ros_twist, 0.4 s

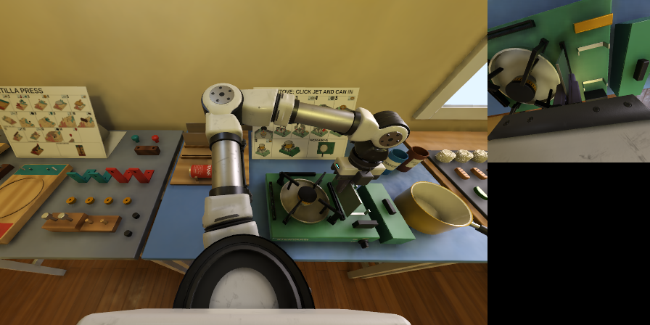R 519 -313 116, -7 -1 -100, 0 -100 1, 2. Base. Head 0 50. Camera 247 0 567, 64 0 -77, 0 -100 0

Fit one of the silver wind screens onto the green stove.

twist: {linear: {x: 0.003, y: 0.001, z: -0.012}, angular: {x: 0.00, y: 0.00, z: -0.02}}
gripper: {position: 0.000}
cmd_vel: {linear: {x: 0.000, y: 0.000}, angular: {z: 0.000}}
head: {pan: 0.00, tilt: 0.00}
